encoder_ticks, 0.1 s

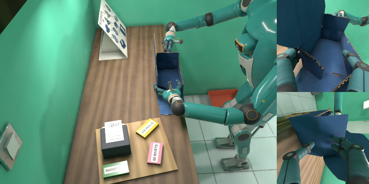R joints 42 49 -22 90 118 -56 -69, 536 -123 90, 21 93 -30, 7 29 95, 45, tips 0 -31 146, 12 32 147, -12 30 147. L joints 48 37 -20 70 119 -67 14, 564 95 60, 12 -97 -21, -98 -15 11, 104, tips 0 61 145, 12 -60 147, -12 -61 147. Torso joints 451. Base. Camera 694 1060 907, 2 -73 -68, -100 3 -6
2532,2610,1794,3067,3386,1416,1267,45,0,-31,146,12,32,147,-12,30,147,2599,2470,1816,2843,3402,1286,2206,104,0,61,145,12,-60,147,-12,-61,147,451,0,0,2048

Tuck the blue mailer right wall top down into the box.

2635,2651,1702,3071,3296,1373,1378,45,0,-31,145,12,30,147,-12,30,147,2592,2462,1821,2837,3402,1286,2182,102,0,61,146,12,-60,147,-12,-57,148,451,0,0,2048
